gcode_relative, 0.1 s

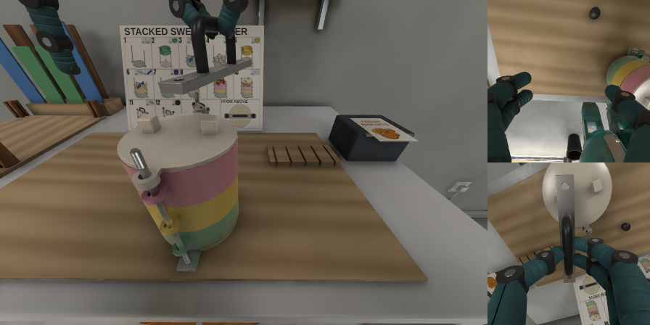R 408 29 251, 0 0 -100, 33 94 0, 6, tips 0 -13 145, 12 11 146, -12 10 147. L 404 248 217, 0 0 -100, -1 -100 0, 88, tips 0 53 146, 12 -52 147, -12 -52 146. Base. Head 0 37. Camera 195 0 234, 80 0 -60, 0 -100 0

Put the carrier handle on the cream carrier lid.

T1 G91 G1 X-16.0 Y10.1 Z-2.5 A0.0 B0.1 C4.5 S0.0
T2 G91 G1 X0.0 Y0.0 Z0.0 A0.0 B0.0 C0.0 S88.1
